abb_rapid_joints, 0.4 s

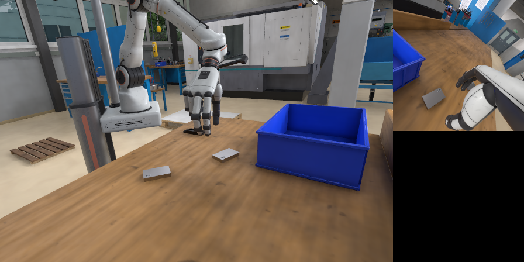R joints 48 19 107 -65 65 91, 340 -502 108, 0 -3 -100, -59 -80 2, 88, tips 22 12 177, 33 121 178, 9 122 178, -14 57 94, -30 55 84. Torso joints 518. Camera 166 -1186 346, 17 92 -34, 98 -20 -7
MoveAbsJ [47.6,19.3,107.2,-65.3,64.5,90.6], vmax, fine, tool0;
g_MoveTo 88.3;
Set_thumb [21.6,12.0,177.2];
Set_index [33.5,121.4,178.4];
Set_middle [8.6,121.8,177.9];
Set_ring [-14.0,57.0,93.5];
Set_little [-30.5,55.3,84.5];
Set_torso [518.1];

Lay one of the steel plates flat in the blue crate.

MoveAbsJ [46.4,29.0,95.7,-64.3,79.7,95.3], vmax, fine, tool0;
g_MoveTo 88.8;
Set_thumb [21.7,11.6,177.2];
Set_index [33.5,121.1,178.3];
Set_middle [8.6,122.0,178.0];
Set_ring [-14.2,57.3,92.7];
Set_little [-30.1,55.3,84.6];
